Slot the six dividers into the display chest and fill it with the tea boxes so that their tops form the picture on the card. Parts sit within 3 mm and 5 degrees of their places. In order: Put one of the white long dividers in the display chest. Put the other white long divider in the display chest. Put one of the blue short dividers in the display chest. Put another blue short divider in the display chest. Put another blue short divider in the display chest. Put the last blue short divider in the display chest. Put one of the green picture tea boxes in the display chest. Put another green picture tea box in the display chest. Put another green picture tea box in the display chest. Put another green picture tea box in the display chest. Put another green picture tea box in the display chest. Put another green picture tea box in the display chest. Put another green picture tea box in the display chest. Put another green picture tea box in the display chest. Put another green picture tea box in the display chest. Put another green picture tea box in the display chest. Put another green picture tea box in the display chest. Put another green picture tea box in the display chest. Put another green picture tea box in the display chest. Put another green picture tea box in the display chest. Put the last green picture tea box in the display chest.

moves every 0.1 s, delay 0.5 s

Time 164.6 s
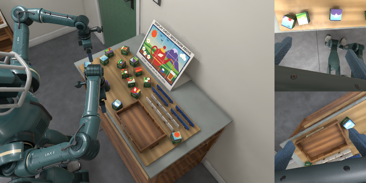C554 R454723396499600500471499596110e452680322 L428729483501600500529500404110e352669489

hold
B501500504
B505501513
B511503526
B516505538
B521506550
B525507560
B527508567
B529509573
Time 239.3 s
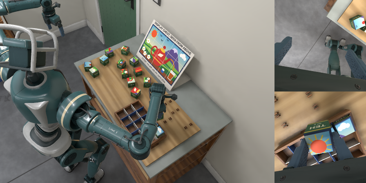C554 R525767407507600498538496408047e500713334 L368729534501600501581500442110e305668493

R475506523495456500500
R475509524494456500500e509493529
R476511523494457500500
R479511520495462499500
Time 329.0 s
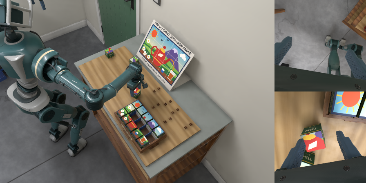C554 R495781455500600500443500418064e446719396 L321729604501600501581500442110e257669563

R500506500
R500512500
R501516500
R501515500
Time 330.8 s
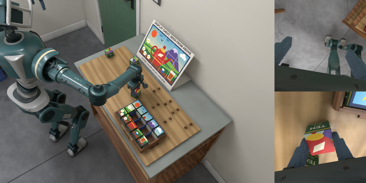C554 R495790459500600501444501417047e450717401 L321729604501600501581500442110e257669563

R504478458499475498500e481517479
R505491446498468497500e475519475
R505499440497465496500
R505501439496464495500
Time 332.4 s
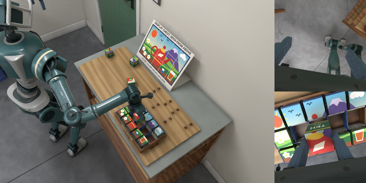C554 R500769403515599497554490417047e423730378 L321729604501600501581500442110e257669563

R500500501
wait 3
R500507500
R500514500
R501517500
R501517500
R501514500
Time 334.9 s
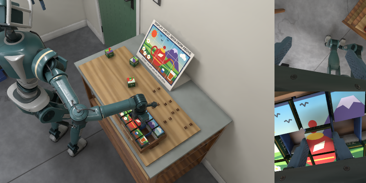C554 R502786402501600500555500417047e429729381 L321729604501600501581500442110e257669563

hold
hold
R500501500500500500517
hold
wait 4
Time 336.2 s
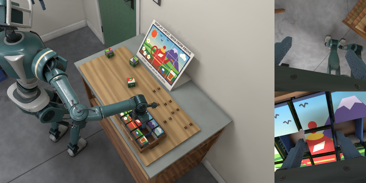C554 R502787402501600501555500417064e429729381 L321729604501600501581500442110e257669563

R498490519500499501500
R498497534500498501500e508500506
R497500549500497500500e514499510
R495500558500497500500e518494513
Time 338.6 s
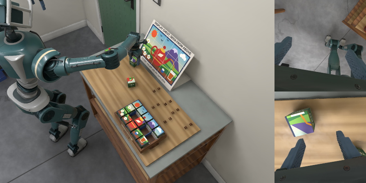C554 R491781520499600500571500429064e463707450 L321729604501600501581500442110e257669563

hold
hold
hold
hold
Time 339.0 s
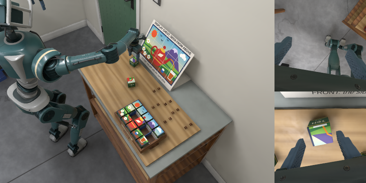C554 R490783530499600500572501431064e461709463 L321729604501600501581500442110e257669563

hold
R500500499
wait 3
R500506500
R500513500
R500516500
R500515501
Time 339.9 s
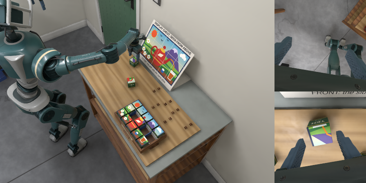C554 R491783529499600500572501431064e461709462 L321729604501600501581500442110e257669563

R500511500
R500506500500500499479e500500503
R500503500e499496501
Re500499501
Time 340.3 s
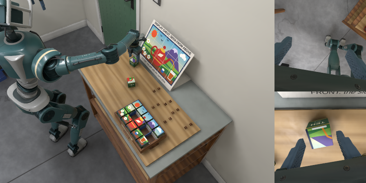C554 R491786529499600500572501431064e461711463 L321729604501600501581500442110e257669563

hold
hold
hold
R500498500
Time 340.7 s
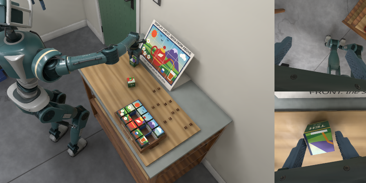C554 R491790529500600500572500431055e461712464 L321729604501600501581500442110e257669563

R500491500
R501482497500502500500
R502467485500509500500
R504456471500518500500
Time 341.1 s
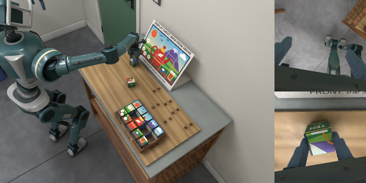C554 R491791529500600500572500431047e461712464 L321729604501600501581500442110e257669563

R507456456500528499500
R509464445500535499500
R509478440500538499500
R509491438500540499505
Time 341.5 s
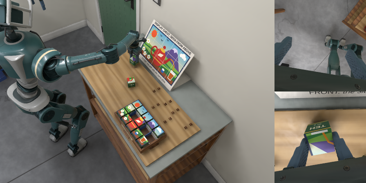C554 R491785528500600500570500429047e461710463 L321729604501600500581500442110e257669563

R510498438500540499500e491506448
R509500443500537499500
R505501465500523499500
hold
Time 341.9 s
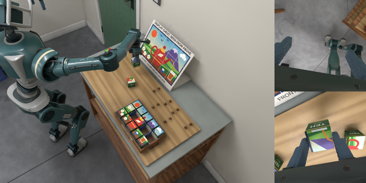C554 R494767508502600501533500406048e462702443 L321729604501600500581500442110e257669563

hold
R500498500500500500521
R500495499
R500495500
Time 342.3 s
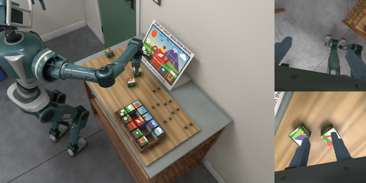C554 R498766483504600500478501402043e459705420 L321729604501600500581500442110e257669563

R500497501
R500500504500498500500
R499503510500494501500
R498513524499484502500
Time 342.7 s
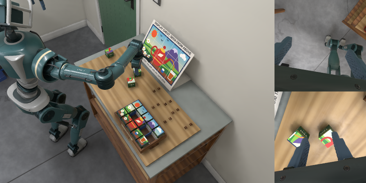C554 R498766482505600500476501403051e458706418 L321729604501600501581500442110e257669563

R497524538499475502500
R497534543500472502500
R497536539500474502500
R498528527500482502500
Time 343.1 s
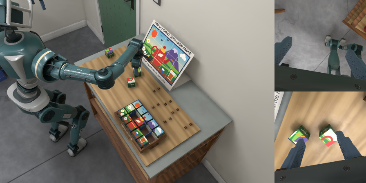C554 R498765484504600500478501402064e458706418 L321729604501600501581500442110e257669563

R499516515501490501500
R500507505
R500502501
hold
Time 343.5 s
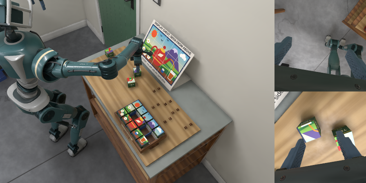C554 R497776499501600500513500401064e462705432 L321729604501600501581500442110e257669563

hold
R500506500
R500512500500501500500
R500515500
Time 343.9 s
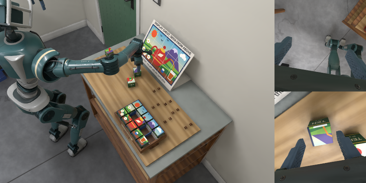C554 R496783505499600500526501404064e463707441 L321729604501600501581500442110e257669563

R500515500
R500511500
R500506500500500500479
hold
R500501500
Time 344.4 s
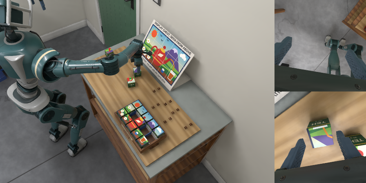C554 R496785505499600501526501403064e463708441 L321729604501600501581500442110e257669563

hold
hold
hold
R500499500
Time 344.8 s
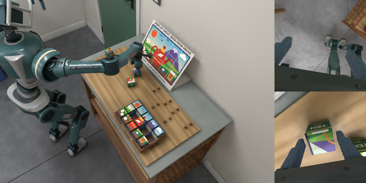C554 R496790505499600500525501403064e463710442 L321729604501600501581500442110e257669563

R500491500e499493498
R500480499500501500500
R500465494500504499500
R502454485500510499500
R505455467500521499500
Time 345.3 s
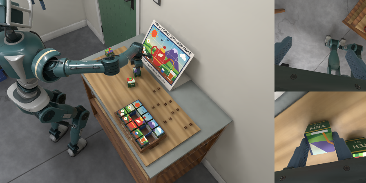C554 R496790505499600500525501403047e463710442 L321729604501600501581500442110e257669563

R507465450500532499500
R508481440500538499500
R509493437500541499500
R510500436500541498500
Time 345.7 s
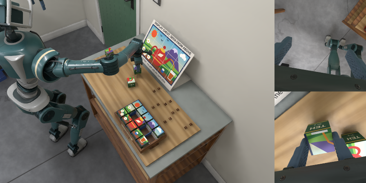C554 R497779503501600501521501402047e463706439 L321729604501600500581500442110e257669563

R510501435500541498500
R509501436501541498500
R509501436501542498500
R510501436501542497500
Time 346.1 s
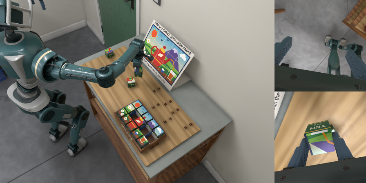C554 R500766481503600501473501404047e459706420 L321729604501600500581500442110e257669563

R510501436502541497500
R510501435502541497500e479520480
R510500434502541498500e480518484
R510500436503541497500e484514488
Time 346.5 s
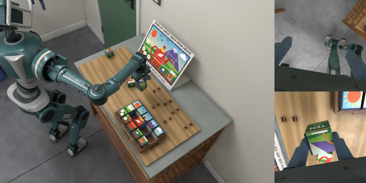C554 R504766454506600500422505437047e450716401 L321729604501600500581500442110e257669563

R510501436503541497500e485511490
R510502436504541497500e490508493
R510503437504540497500e493506496
R509505443503536497500
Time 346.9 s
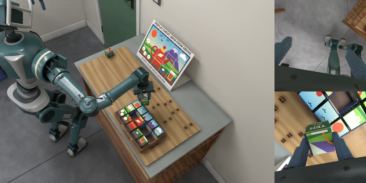C554 R508766426510600499401509495047e440725390 L321729604501600500581500442110e257669563

R508505452503530497500
R506503469502520498500
R503502484500511499500
R502500494499504499500
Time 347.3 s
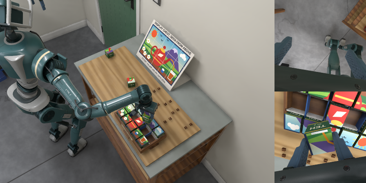C554 R513767398512599498417511554047e434731386 L321729604501600500581500442110e257669563

hold
hold
hold
R500507500
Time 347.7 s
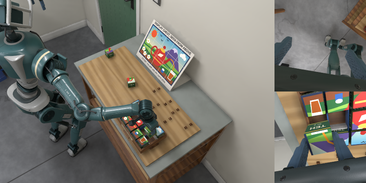C554 R515769380514599498444510582047e434731385 L321729604501600501581500442110e257669563

R500514499501500499500
R501519499
R502520500e499508502
R501516500
R500510500
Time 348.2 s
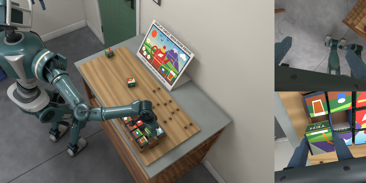C554 R515769380515599497445511583047e434731385 L321729604501600501581500442110e257669563

R497505501
R495502501
R496503501500500502500
R500506500501500504500
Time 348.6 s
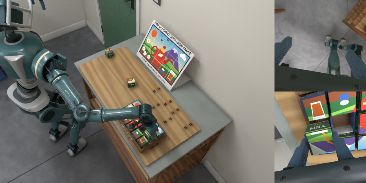C554 R516776379516599498445511583047e433733385 L321729604501600501581500442110e257669563

R504510500501500507500
R505513500502500509500
R504513500502500508500
R503512499501500506500
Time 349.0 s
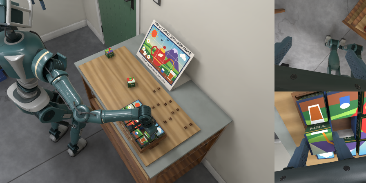C554 R515779379516599498445511583047e431735385 L321729604501600501581500442110e257669563

R502510499500500503500
R501506499
hold
R500501500
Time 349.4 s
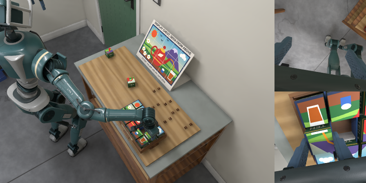C554 R516783379506600500445504583047e438731389 L321729604501600501581500442110e257669563

hold
hold
R500501500500500500517
hold
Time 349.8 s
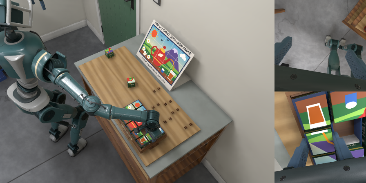C554 R517788379500600500445500583047e442728393 L321729604501600501581500442110e257669563

hold
hold
hold
hold
R500495500
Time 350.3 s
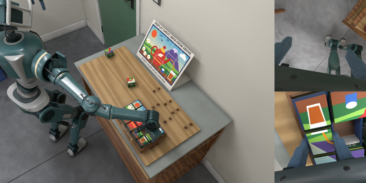C554 R517788379501600500445500583048e442728393 L321729604501600501581500442110e257669563

R500487500
R500481500
R499479501
R497483511500496501500
R493492526500491501500e492511494
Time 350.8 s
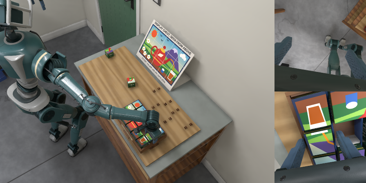C554 R517788379501600500445500583064e442728393 L321729604501600501581500442110e257669563

R488498541500486500500
R484500553500482500500
R482500561500479500500
R481501563501478501500e496505498
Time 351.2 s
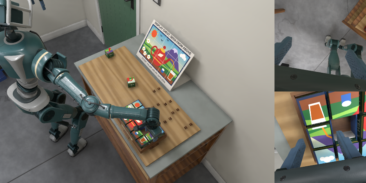C554 R516781379501600500445500583064e442727392 L321729604501600501581500442110e257669563

R481501563501478501500e501503502
R482500564501478501500
R482500564501478500500
R481500563501478501500
